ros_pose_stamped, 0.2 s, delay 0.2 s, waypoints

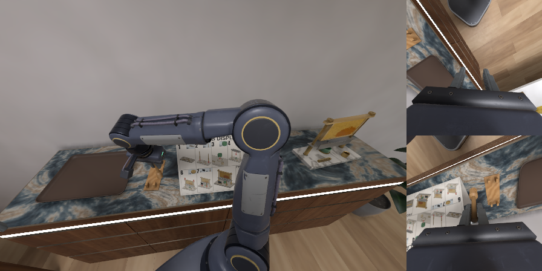R 426 -63 252, 20 -17 -97, 63 77 0, 14. L 373 329 318, 0 0 -100, -49 87 0, 42. Base. Camera 45 -44 687, 65 -40 -65, -53 -85 0
right_pose: {position: {x: 0.4259, y: -0.0625, z: 0.2524}, orientation: {x: 0.332, y: 0.934, z: -0.045, w: 0.123}}
right_gripper: {position: 0.0138}
left_pose: {position: {x: 0.3728, y: 0.3294, z: 0.3177}, orientation: {x: 0.255, y: -0.967, z: 0.000, w: 0.001}}
left_gripper: {position: 0.0417}
base: {forward: 0.0000, left: 0.0000, turn_left: 0.000}

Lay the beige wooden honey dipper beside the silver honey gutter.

right_pose: {position: {x: 0.4257, y: -0.0615, z: 0.2527}, orientation: {x: 0.337, y: 0.932, z: -0.046, w: 0.124}}
right_gripper: {position: 0.0000}
left_pose: {position: {x: 0.3728, y: 0.3296, z: 0.3177}, orientation: {x: 0.255, y: -0.967, z: 0.000, w: 0.001}}
base: {forward: -0.0025, left: -0.0084, turn_left: -0.062}
